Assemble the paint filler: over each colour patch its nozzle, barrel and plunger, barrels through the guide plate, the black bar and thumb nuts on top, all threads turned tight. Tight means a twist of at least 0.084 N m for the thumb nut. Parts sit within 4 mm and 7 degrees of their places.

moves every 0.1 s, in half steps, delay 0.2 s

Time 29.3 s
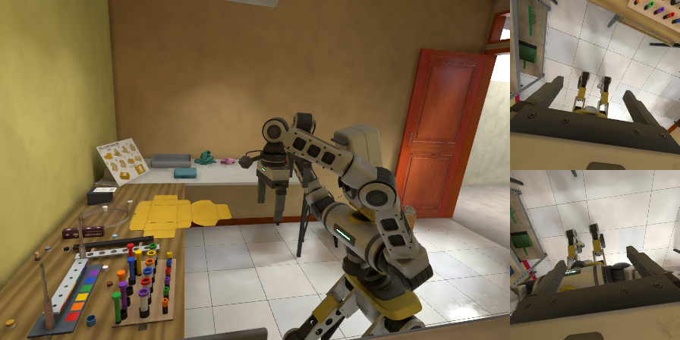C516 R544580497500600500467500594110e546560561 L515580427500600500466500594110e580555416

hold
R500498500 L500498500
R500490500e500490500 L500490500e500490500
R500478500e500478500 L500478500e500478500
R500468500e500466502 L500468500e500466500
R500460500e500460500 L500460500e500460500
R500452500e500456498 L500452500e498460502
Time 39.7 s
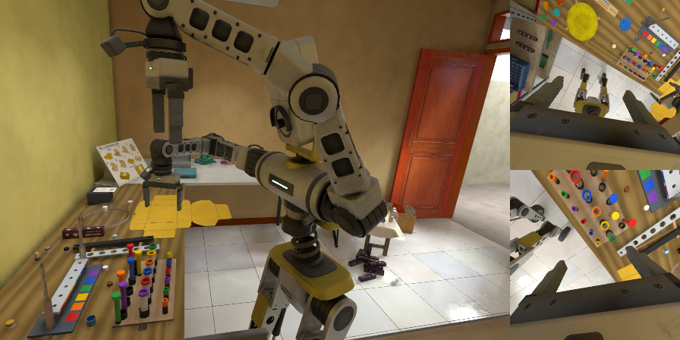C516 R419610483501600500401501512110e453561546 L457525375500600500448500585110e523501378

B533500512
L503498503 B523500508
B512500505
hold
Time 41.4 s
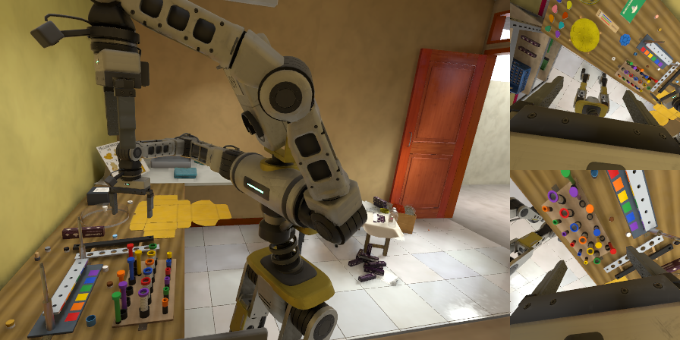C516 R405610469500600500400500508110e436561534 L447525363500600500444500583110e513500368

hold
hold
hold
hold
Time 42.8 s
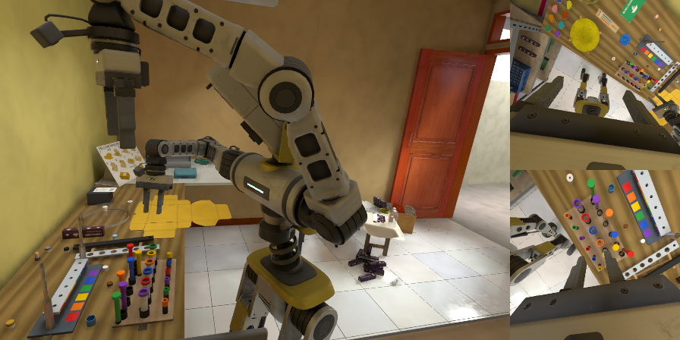C516 R424611473498596473400500508034e461566550 L447525364500600500444500583110e513500368

R524596503492500501500e537504509
R518600504
R512600504
R508600503
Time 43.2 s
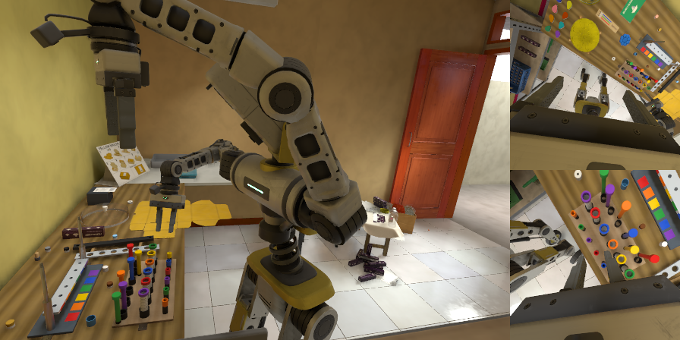C516 R431631474497594466400500508034e470567552 L447525364500600500444500583110e513500368

R504596503
R502588502e440490480
R500570500e443490478
R500550500e454496481
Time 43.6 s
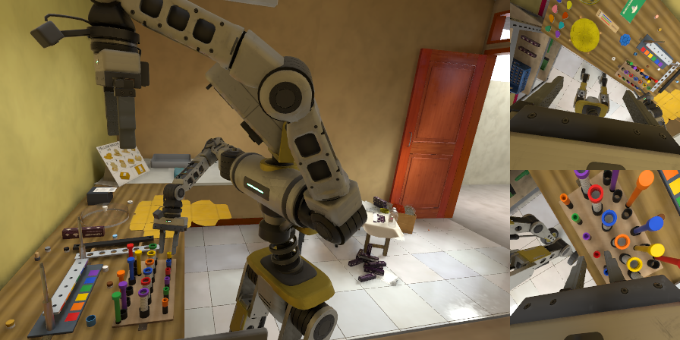C516 R432652474497594466400500508034e460564549 L447525364500600500444500583110e513500368

R500526500
hold
hold
hold
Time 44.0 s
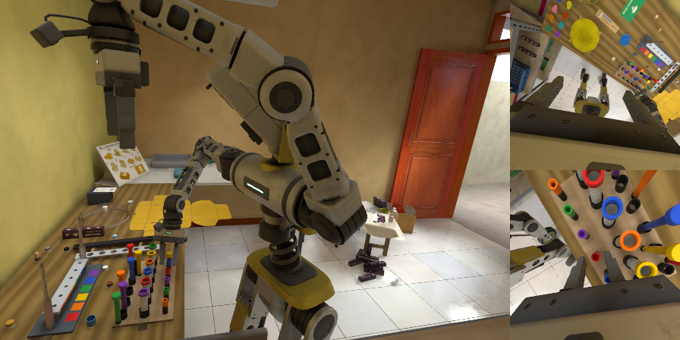C516 R432659474497594466400500508034e454564547 L447525363500600500444500583110e513500368

hold
R498516498
R499534496
R501538496
R500532500
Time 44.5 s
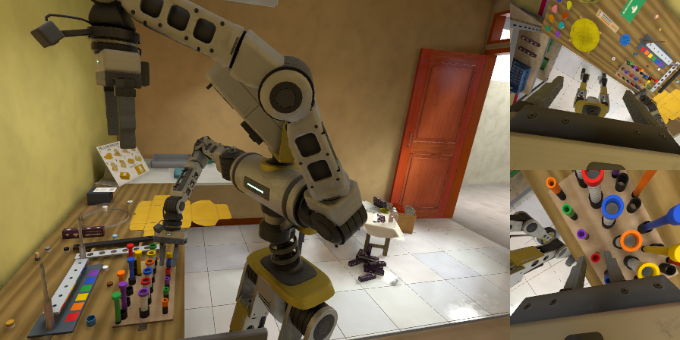C516 R432663474497594466400500508034e451565545 L447525363500600500444500583110e513500368

R500518500
hold
hold
hold
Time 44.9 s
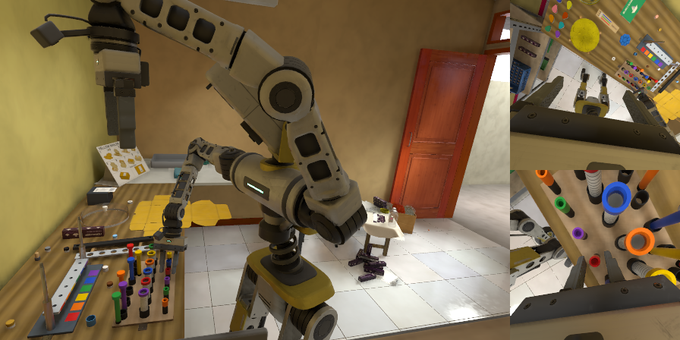C516 R432667473497594466400500508034e447566543 L447525363500600500444500583110e513500368

R500500500500500500478
hold
hold
hold
R500484500
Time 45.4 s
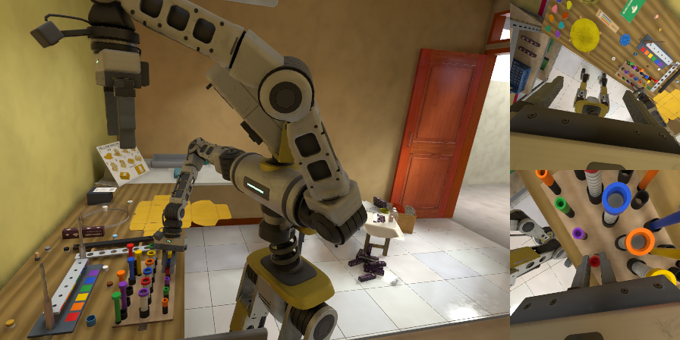C516 R432667473497594466400500508018e447566543 L447525363500600500444500583110e513500368

R500458500500500500493e528484516 Le498500500
R498430500500500500504
R494410497
R480402485
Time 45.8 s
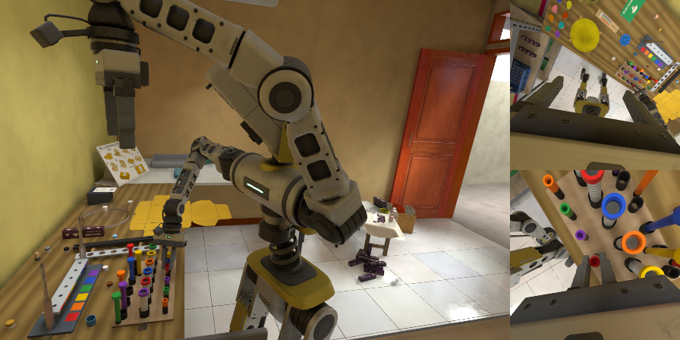C516 R432658473497594466400500508018e453563546 L447525363500600500444500583110e513500368

R462410470
R442434456
R425464443
R414486438
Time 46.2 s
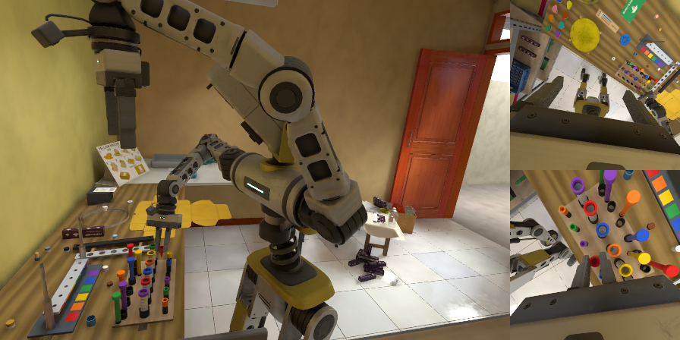C516 R424640468497594466400500508018e455562547 L447525364500600500444500583110e513500368

R412496435
R412498435
R412500435
R412500435e433508428
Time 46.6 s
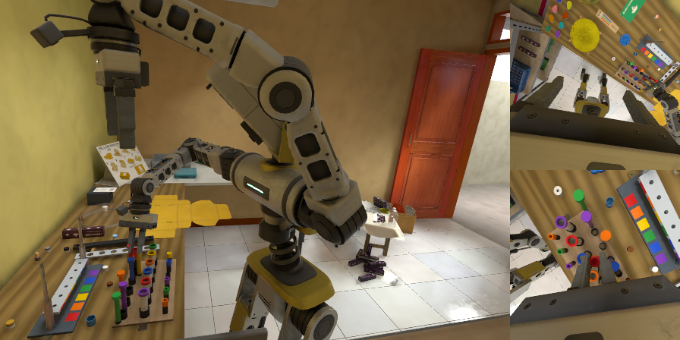C516 R405638454498594466400501508018e437566535 L447525363500600500444500583110e513500368

R414500436e440502425
R414498438e446504422
R414500438e453510419
R414504438e458512413
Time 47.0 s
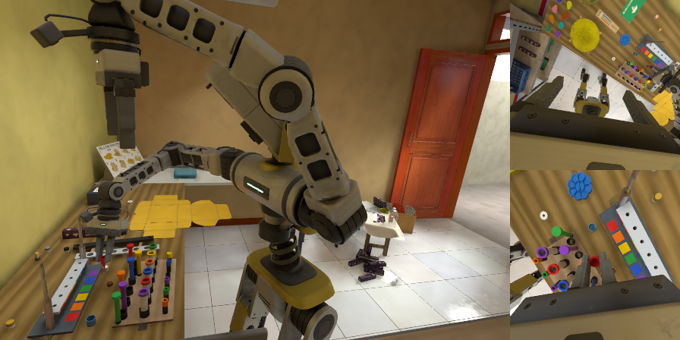C516 R387638440498594466400501508018e423567518 L447525363500600500444500583110e513500368

R414514438e464514408
R425534447
R443562460
R465572477
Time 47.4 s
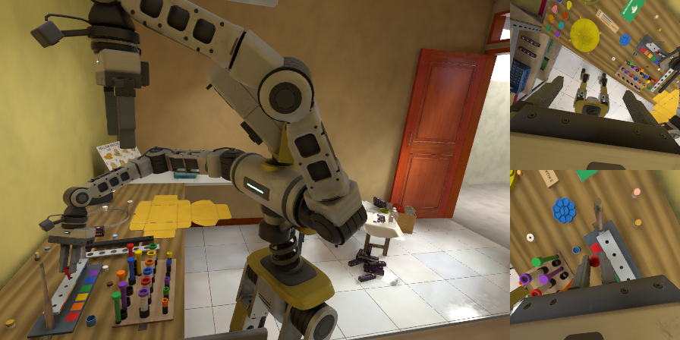C516 R369641426498594466400501508018e415571498 L447525363500600500444500583110e513501368

R485564492
R496544501
hold
hold
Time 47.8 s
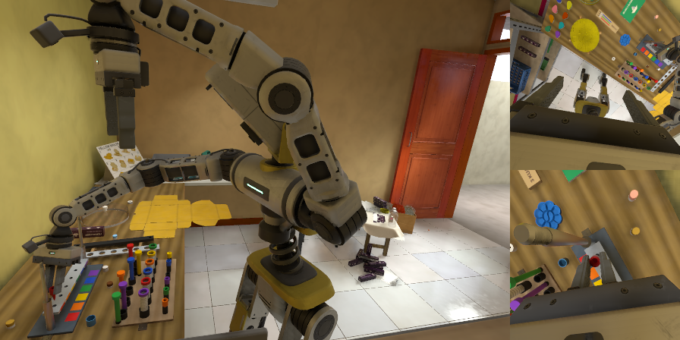C516 R364654423498594466400501508018e415579489 L447525363500600500444500583110e513501368

hold
hold
R500518500
R500534500
R500540500
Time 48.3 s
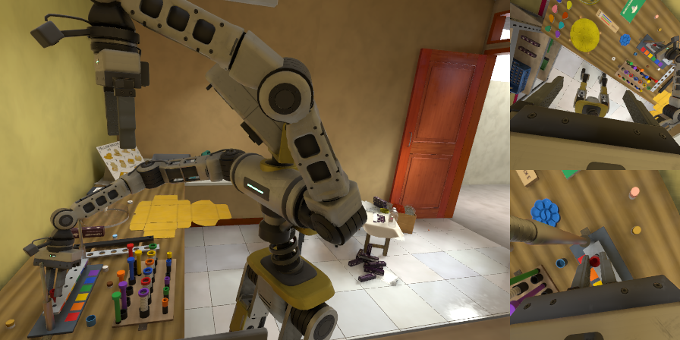C516 R364655423497594466400500508018e415579489 L447525363500600500444500583110e513501368

R498534500
R500520502
hold
hold
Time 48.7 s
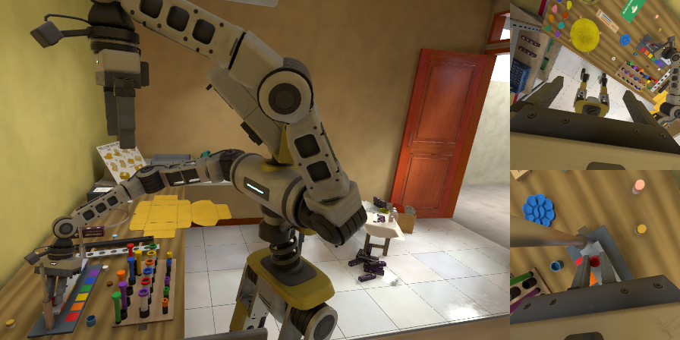C516 R364663423498594465400500508018e416583486 L447525363500600500444500583110e513501368

R500502502502500500517
hold
hold
hold
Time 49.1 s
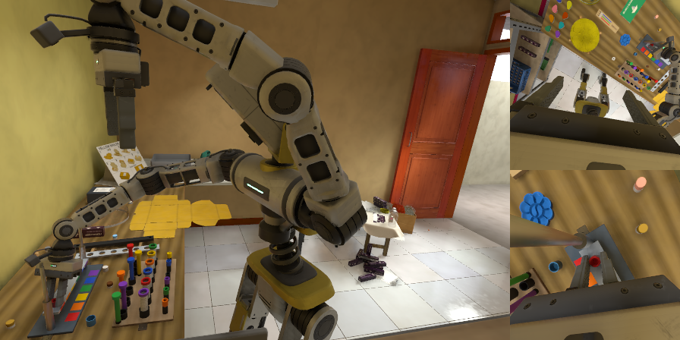C516 R364663423497594466400500508035e416583486 L447525363500600500444500583110e513501368

R500496500
R502474500502500500500
R504448503506500501500e492462513
R520428505510500499500e492446525
R539422509512500498500e495444536
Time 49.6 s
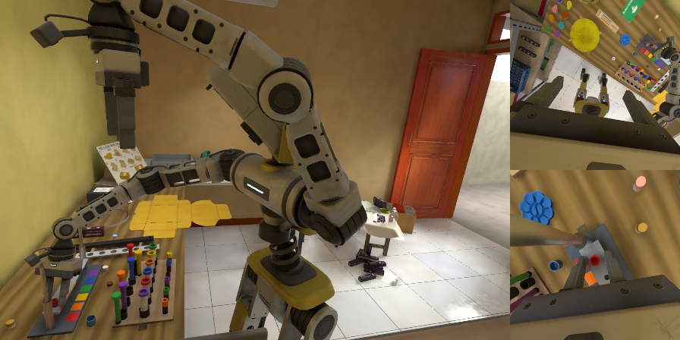C516 R364659423497594467400500508035e415580488 L447525363500600500444500583110e513500368

R567442513512500498500
R587466514512500498500
R601488516512500498500
R603498514510500499500
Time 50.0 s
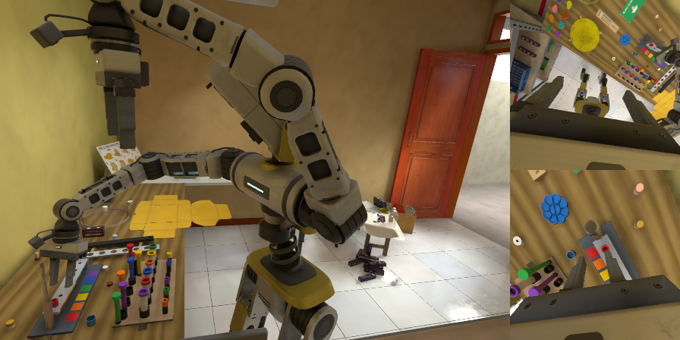C516 R375646426498597476400500508035e415570497 L447525363500600500444500583110e513500368

R603502514510500497500
R603502514510500497500e505490519
R603502514510498497500e503486510
R603500514510498497500e501492504
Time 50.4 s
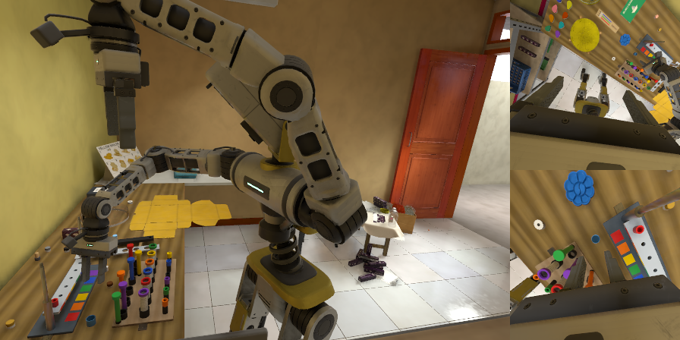C516 R397645429498599484400500509035e417567504 L447525363500600500444500583110e513500368

R603500516512500498500
R601502516512500498500
R601508516512500498500
R597518515510500497500
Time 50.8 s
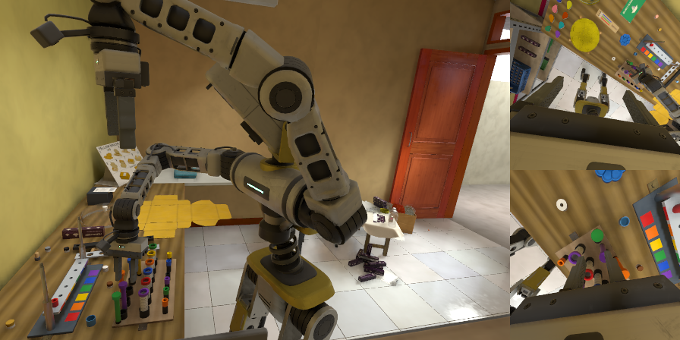C516 R419645432499600492400500508035e417567505 L447525363500600500444500583110e513500368

R581542511508500499500
R557562508506500499500
R532562504e498532473
R512548502e498518484
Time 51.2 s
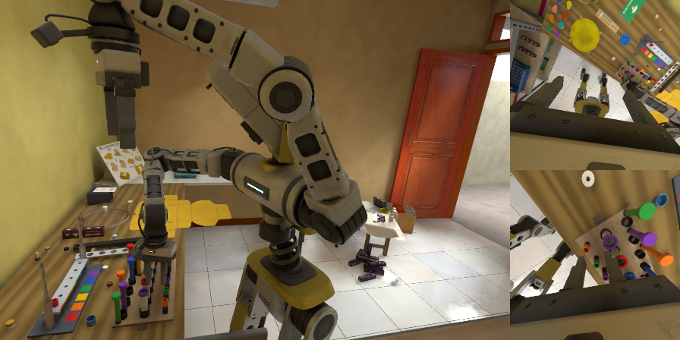C516 R438651435500600499400500508035e416573499 L447525363500600500444500583110e513500368

R502526500e501512494
Re500502500
R500500500
hold
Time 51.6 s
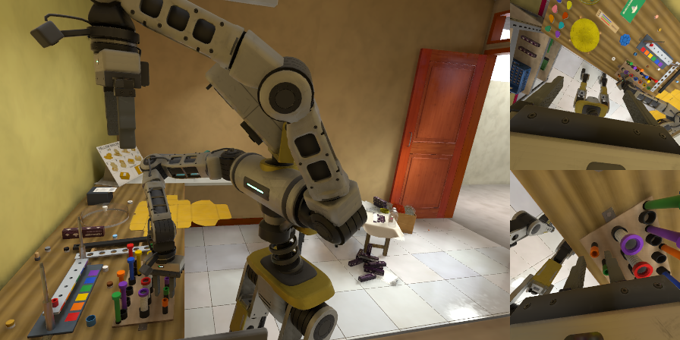C516 R441660436500600500400500508035e415575496 L447525363500600500445500583110e513500368

R500502500
R500516500
R500530498
R500534498
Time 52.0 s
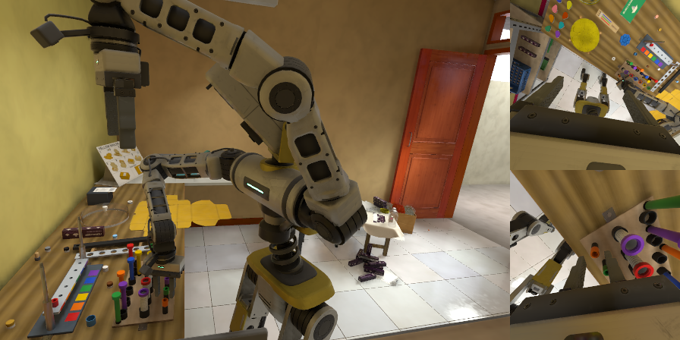C516 R441660435500600500400500508035e415576496 L447525363500600500444500583110e513500368

R500530498
R500516500
hold
R500500500
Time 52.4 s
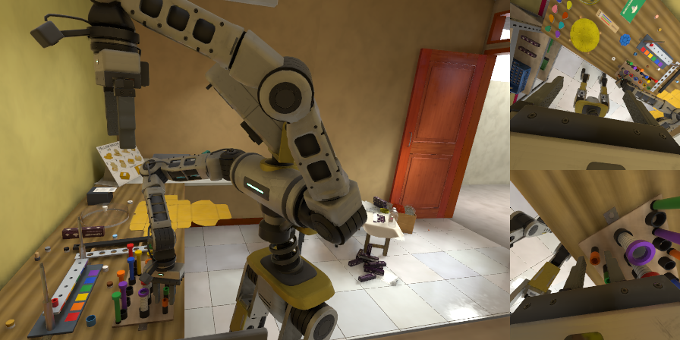C516 R441667435500600500400500508035e416579494 L447525363500600500444500583110e513500368

hold
R498500500500500500478
hold
hold
hold
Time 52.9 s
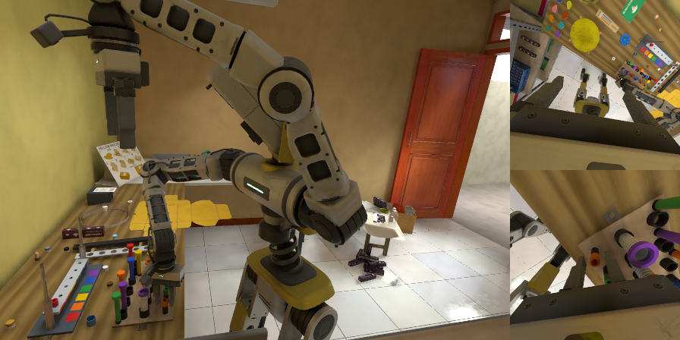C516 R441667435500600500400500508020e416579494 L447525363500600500444500583110e513500368

R500496500
R500474500500500500493
R500446500500500500504
R496420499
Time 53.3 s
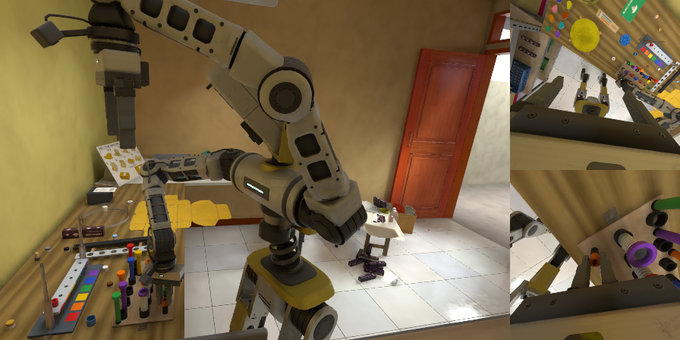C516 R441665435500600500400500508018e416578495 L447525363500600500444500583110e513500368

R488406498
R470408500
R449420501e504452529
R423446499e505460525
